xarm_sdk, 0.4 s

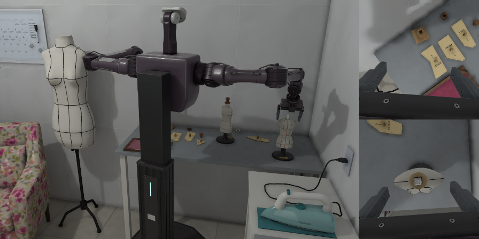R 417 -565 253, 33 10 -94, 26 -96 -1, 105. L 401 330 318, 35 -15 -92, -43 -90 -1, 110. Base. Camera -1283 -713 816, 84 42 -34, 44 -90 0
right.set_servo_cartesian([417.2, -565.2, 252.6, -179.7, -20.0, 15.2])
right.set_gripper_position(814)
left.set_servo_cartesian([400.8, 330.2, 318.2, -179.1, -22.4, -25.8])
left.set_gripper_position(850)
base.move(0.0, 0.0, 0.0)

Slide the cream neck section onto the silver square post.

right.set_servo_cartesian([414.7, -569.3, 313.4, -179.9, -19.7, 15.2])
right.set_gripper_position(505)
left.set_servo_cartesian([400.4, 330.3, 318.4, -179.1, -22.4, -25.7])
base.move(-0.1, 0.0, 0.0)
